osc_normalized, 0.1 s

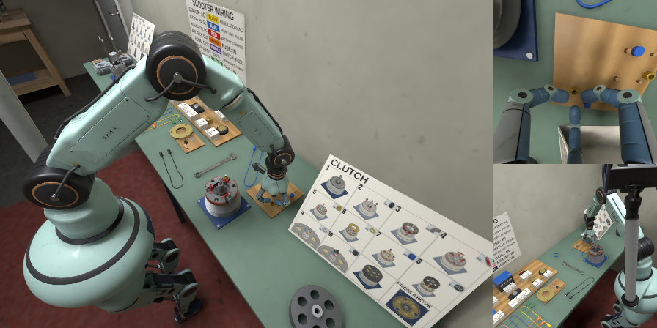R 467 -213 36, 0 1 -100, 93 -37 0, 20, tips 0 -18 133, 16 9 133, -16 9 133. Base. Camera 109 -535 736, 41 55 -73, 79 -61 -2

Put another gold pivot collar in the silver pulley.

[-0.002, 0.002, -0.010, 0.000, 0.000, 0.000, 0.72, 0.000, 0.000, 0.000, 0.000, 0.000, 0.000, 0.000, 0.000, 0.000, 0.000, 0.000, 0.000]
